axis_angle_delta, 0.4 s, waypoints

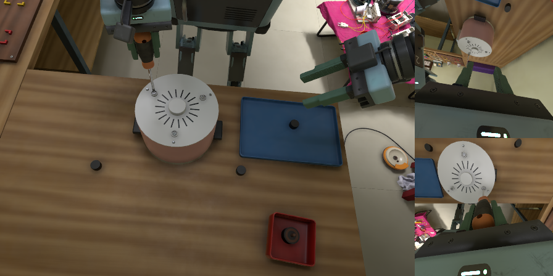R 345 -153 289, 0 0 -100, 24 -97 0, 33. L 425 166 324, 1 -71 -71, 100 1 1, 46. Base. Camera 718 -31 730, -40 4 -92, -7 100 7

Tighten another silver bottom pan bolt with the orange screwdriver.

right position: 0.1 -0.1 0.0; rotation: 0.00 0.00 1.00 51.1; gripper: 0.0
left position: 0.0 0.0 0.0; rotation: 0.20 0.67 0.72 0.4
base: 0.0 0.0 0.0
